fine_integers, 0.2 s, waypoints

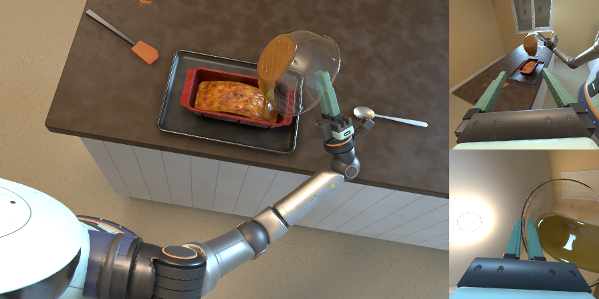R 508 -459 1196, 58 47 67, 49 45 -74, 10. L 348 201 1234, 44 -88 -16, -90 -44 -3, 80. Camera -8 -280 1995, 37 0 -93, 16 -99 6
50842,-45869,119563,-7680,3894,-7965,1042,34764,20104,123426,16736,-10807,14501,8000

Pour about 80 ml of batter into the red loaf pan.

50801,-45497,120072,-7573,3757,-8018,0,34685,20149,123439,16729,-10808,14511,8000
